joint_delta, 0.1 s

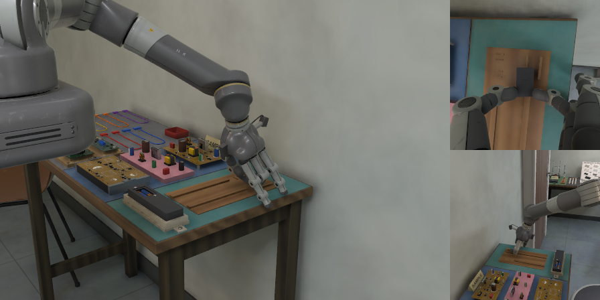R joints -58 86 -60 97 -50 -61 -128, 679 171 29, 33 15 -93, 6 -99 -13, 26, tips 0 -26 158, 30 104 172, 0 24 160, -30 107 171. Torso joints 896. Base. Camera -115 -719 521, 59 74 -33, 78 -62 1

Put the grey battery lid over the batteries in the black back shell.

R444465492543407514627485t500503499i500499500m500495498r500504498 T499 B500500500
